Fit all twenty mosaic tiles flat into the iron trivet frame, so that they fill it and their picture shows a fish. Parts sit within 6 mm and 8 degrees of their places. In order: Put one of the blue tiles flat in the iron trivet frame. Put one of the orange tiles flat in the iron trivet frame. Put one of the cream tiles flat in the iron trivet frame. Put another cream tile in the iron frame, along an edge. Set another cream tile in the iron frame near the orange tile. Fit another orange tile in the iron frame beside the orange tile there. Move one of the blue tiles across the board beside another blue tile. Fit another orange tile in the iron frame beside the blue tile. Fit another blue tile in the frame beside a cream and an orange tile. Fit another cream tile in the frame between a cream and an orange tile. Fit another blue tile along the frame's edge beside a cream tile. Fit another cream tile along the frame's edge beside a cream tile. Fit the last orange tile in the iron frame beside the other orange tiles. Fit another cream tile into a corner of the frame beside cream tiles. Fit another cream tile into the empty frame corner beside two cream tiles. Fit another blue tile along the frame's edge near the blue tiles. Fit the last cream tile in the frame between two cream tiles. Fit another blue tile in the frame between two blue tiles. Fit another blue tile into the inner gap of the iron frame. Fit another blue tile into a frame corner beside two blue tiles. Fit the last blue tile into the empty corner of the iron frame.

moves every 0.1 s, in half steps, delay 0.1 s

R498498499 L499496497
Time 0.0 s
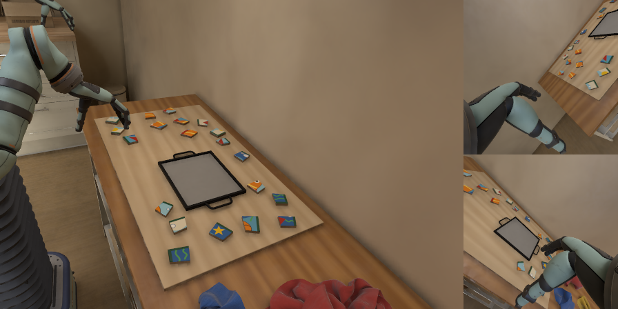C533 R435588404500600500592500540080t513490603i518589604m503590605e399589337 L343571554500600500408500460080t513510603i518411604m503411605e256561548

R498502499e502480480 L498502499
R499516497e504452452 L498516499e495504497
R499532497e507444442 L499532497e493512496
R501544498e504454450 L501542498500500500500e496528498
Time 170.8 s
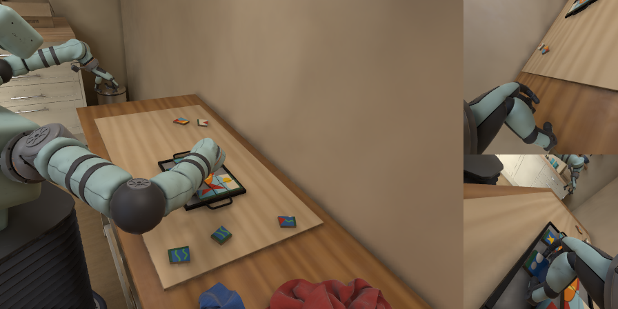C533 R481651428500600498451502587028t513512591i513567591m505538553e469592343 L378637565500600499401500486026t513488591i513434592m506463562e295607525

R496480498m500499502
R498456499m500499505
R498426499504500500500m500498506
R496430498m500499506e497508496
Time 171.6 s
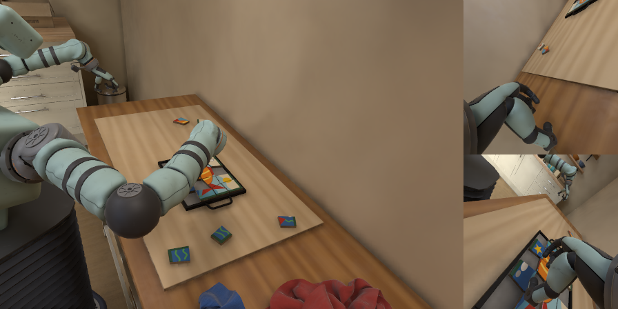C533 R481638428500600500451500587028t513511591i513567591m505537561e467593342 L378637565500600499401500486026t513488591i513434592m506463562e295607524

hold
B500499499
B498494490
B495484473
R504498493 B492473456
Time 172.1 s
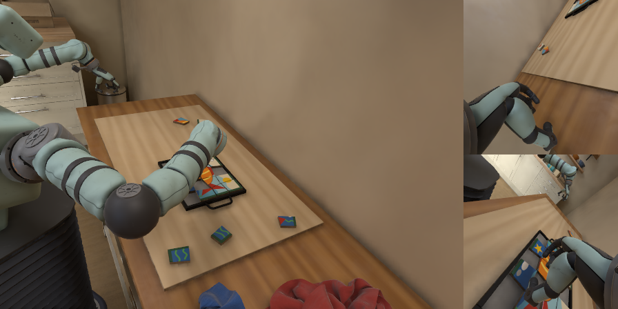C533 R481637426500600499452500588028t513511591i513567591m505536562e468593339 L380638565500600499401500488026t513488591i513434592m506463562e298607524

B490466445
B489463441
B490466445
B492473455
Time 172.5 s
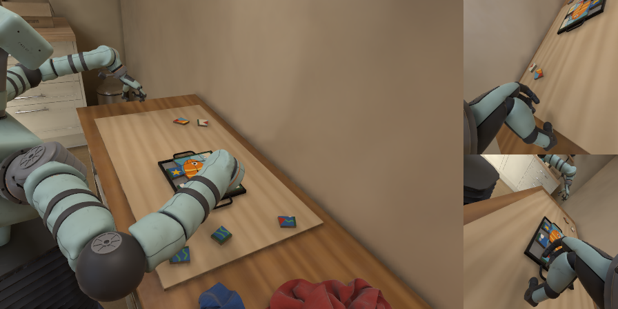C533 R495638393499600500466500594028t513511591i513567591m505536562e467593310 L417637545500600499400500503026t513488591i513434592m506463562e328607519

B495483471
B498492487
B502491486
B505481471
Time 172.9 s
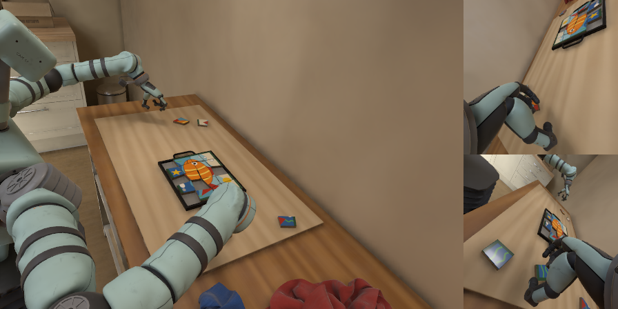C533 R500638372500600500475500597028t513511591i513567591m505536562e464592293 L437637531500600500401500513026t513488591i513434592m506463562e346607514

B508470454
B509462445
B510460442
B509464447
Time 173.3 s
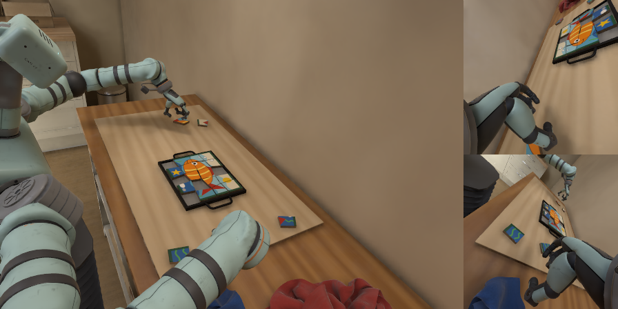C533 R509638349500600500488500599028t513511591i513567591m505536562e463593273 L466638515500600499403500525026t513488591i513434592m506463562e374607508

B507473459
B504485476
hold
hold
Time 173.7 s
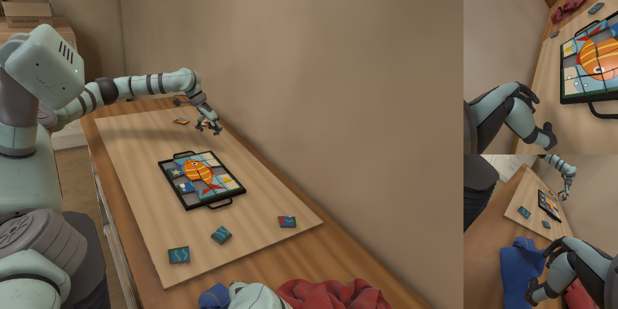C533 R515638322499600500501500600028t513511591i513567591m505536562e460593254 L494637492499600500407499537026t513488591i513434592m506463562e401607499

hold
hold
hold
hold
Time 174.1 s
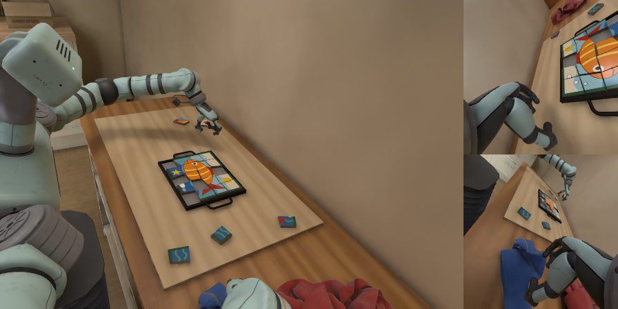C533 R514637323500600500501500600028t513511591i513567591m505536562e460593255 L493638493500600499407500537026t513488591i513434592m506463562e401607499

hold
hold
hold
hold
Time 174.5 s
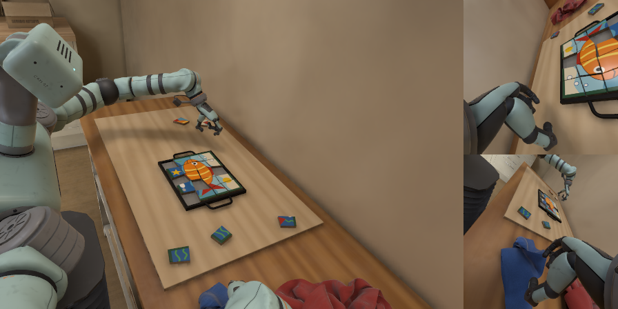C533 R514638323500600500501500600028t513511591i513567591m505536562e460593254 L493637493500600499407500537026t513488591i513434592m506463562e401607499

R506500515t500501500 L496498507500490500500t499504501i499495501
R514502533 L495500518500480500500
R527504556500498500500 L493506530500464500500t500504501
R538508577 L490510543500450500500
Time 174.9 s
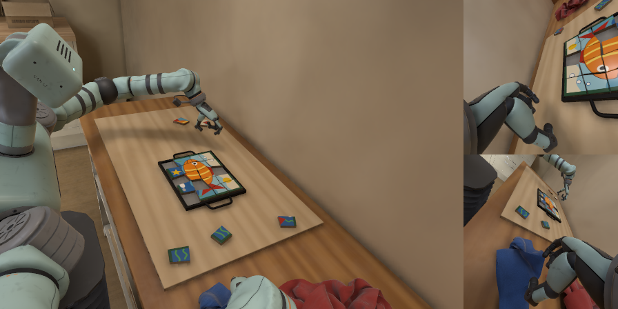C533 R516638327499600500501500600027t513512591i513567591m505536562e464591256 L493638495500600499405500530031t513490592i513431593m506463562e400607499

R544510590501498498500 L489510549500442500500
R545510593 L488508551500440500500
R544504595501498498500 L488506551501440498500
R544500595e577476588 L488506551501440498500
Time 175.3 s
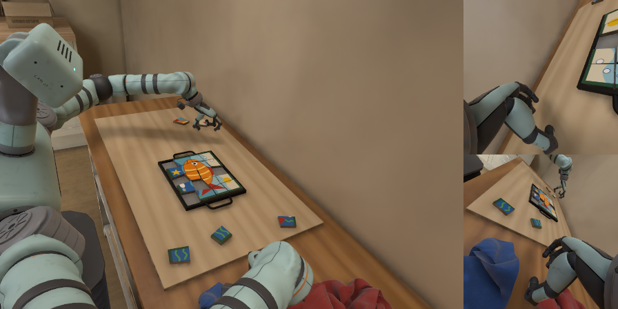C533 R526641345499600500499500600027t513512591i513567591m505536562e481580269 L491640505499600499401499488033t513492592i512429593m506463562e395605500

R546498596501498498500e570490588 L488504551502440501500
R547496594501498498500e565502590 L489500549502440501500
R547496594e559514589 L489496549500440500500
R544498595501498498500e556530590 L489496549500438500500
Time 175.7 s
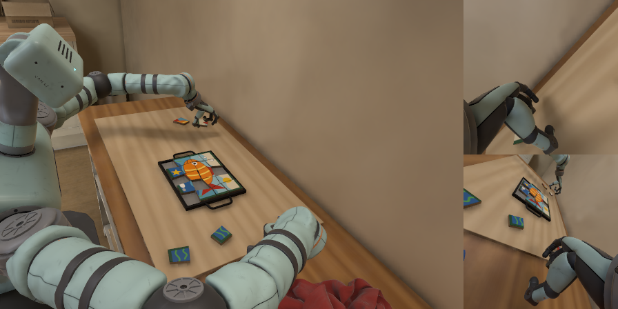C533 R537641366499600499497501600027t513512591i513567591m505536562e497576288 L489642517500600500416500445033t513492592i512429593m506463562e395602501

R544508595 L489496549502438501500
R545518593502498496500e543554592 L489496549503440499500
R544522590e539574592 L490504547501440498500
R541526584503500499500e527574592 L490512547500440500500
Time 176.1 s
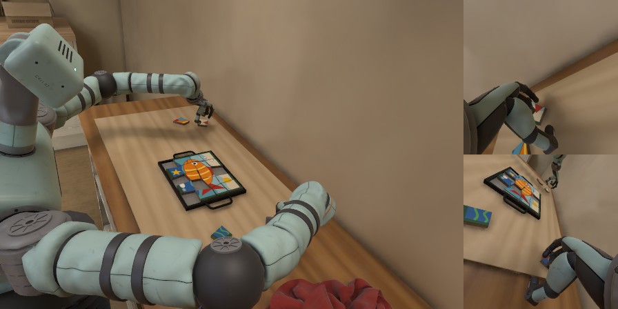C533 R547644387500600499495501600027t513512591i513567591m505536562e507584308 L487642528500600500450500413033t513492592i512429593m506463562e400601499

R531524560e517560578 L490520547501442503500
R517518536501500498500i499499500e508544552 L490522543502446501500
R506508515 L491520529502460501500
Ri500499500 L494516515500476500500
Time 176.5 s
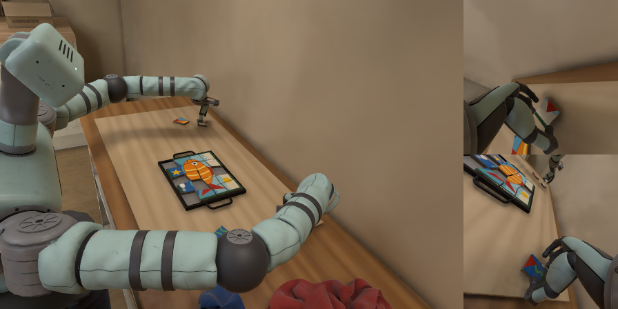C533 R554649401499600499494500600027t513512591i513567591m505536562e511596323 L485647539500600500492500400033t513492592i512429593m506463562e410602495

L495508504500488500500
hold
R498498499
hold
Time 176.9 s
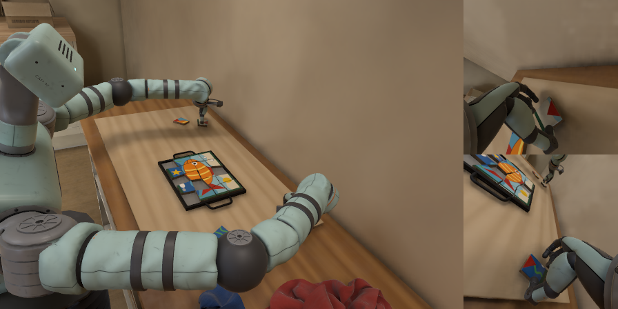C533 R555649402500600500494500600026t513512591i513566591m505536562e511597323 L485649542500600500504500400033t513492592i512429593m506463562e414604493

hold
L497502496
L497508496501500498500
L497508496
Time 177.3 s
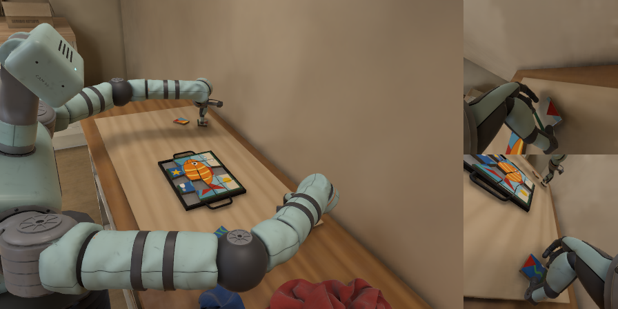C533 R555650402500600500494500600026t513512591i513566591m505536562e511597323 L485650542500600500504500400033t513492592i512429593m506463562e414604493

L497506496t500497498i500502498
Lt500495498i500505498
Lt500495499
Lt501495500i501505500
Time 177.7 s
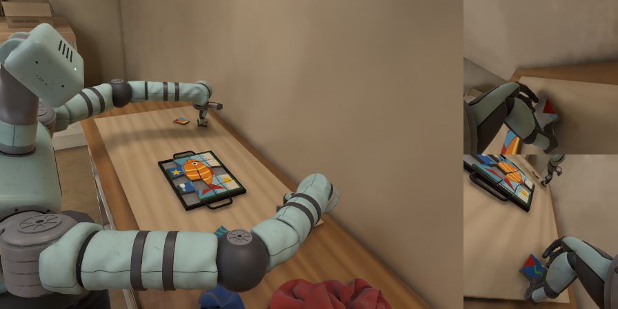C533 R555650402500600500494500600026t513512591i513566591m505536562e511597323 L485652541500600500504500400030t513490591i513431592m506463562e413605493

Lt500497500i500505500
Lt500498500i500502500
Lt500496499i501504499m500500498
Lt500494499i501506498m500500497
Lt500493499i501507498
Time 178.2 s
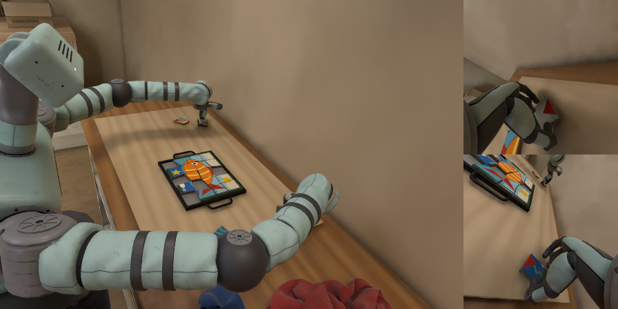C533 R555650402500600500494500600026t513512591i513566591m505536562e511597323 L485652541500600500504500400027t513488591i513434592m506463562e413605493

Lm500500497
L498496499
Lm500500497
hold
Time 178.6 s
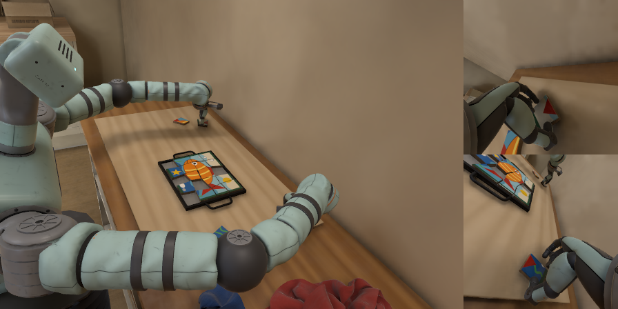C533 R555650402500600500494500600026t513512591i513566591m505536562e511597323 L485652542500600500504500400027t513488591i513434592m506463558e414605493

L496494498
Lm500500498
L496492498
L497490496
L497488496m500499498
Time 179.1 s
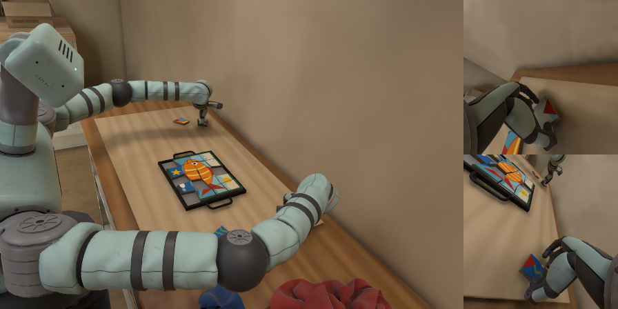C533 R555650402500600500494500600026t513512591i513566591m505536562e511597323 L485651542500600500504500400027t513488591i513434592m506463555e413605493

L497484496500502500500
L500476488500510500500
L502470476500520500500
L504468459500534500500
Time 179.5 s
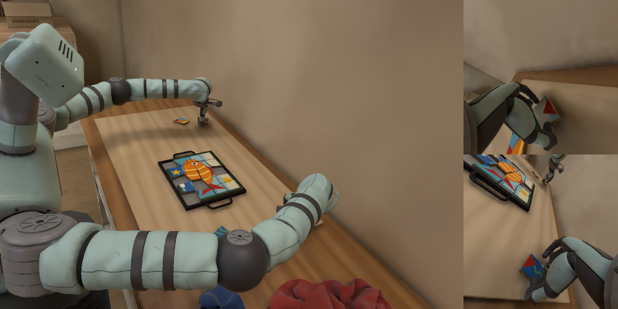C533 R555650402500600500494500600026t513512591i513566591m505536562e511597323 L486648540500600500498500400027t513488591i513434592m506462553e412604494

L510468444500546500500
L511470438500554500500
L512474436500558500500
L512484436500558500500
